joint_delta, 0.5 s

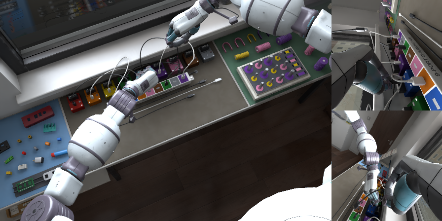R joints 93 44 -93 76 144 -61 -80, 740 -133 292, -2 34 -94, -4 94 34, 0, tips 24 51 134, 28 67 136, 9 56 79. L joints 58 35 -71 91 38 -19 -37, 783 -7 96, 78 -8 -62, -2 99 -15, 0, tips 22 -47 154, 25 -67 156, 9 -55 80. Torso joints 557. Base. Camera 148 151 1299, 34 -14 -93, -39 -92 0

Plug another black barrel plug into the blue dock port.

R486500522499483494508500t501511494i502489494m499500500 L508501489491521513499500t501491497i501510497m500501501 B500500500
